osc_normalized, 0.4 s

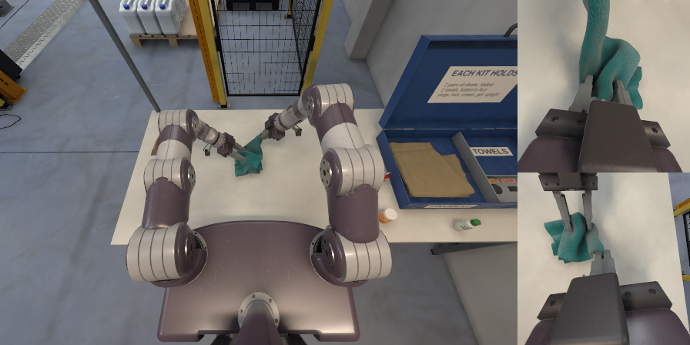R 576 -21 930, 17 53 -83, 98 0 20, 3. L 536 78 844, -6 -70 -71, -100 0 9, 40. Base. Head 0 62. Camera 9 0 1662, 47 0 -88, 0 -100 0

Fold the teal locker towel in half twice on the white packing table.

[-0.004, -0.007, 0.038, 0.000, 0.000, 0.000, 1.00, 0.019, 0.092, 0.122, 0.000, 0.000, 0.000, 0.14, 0.000, 0.000, 0.000, 0.000, 0.000]
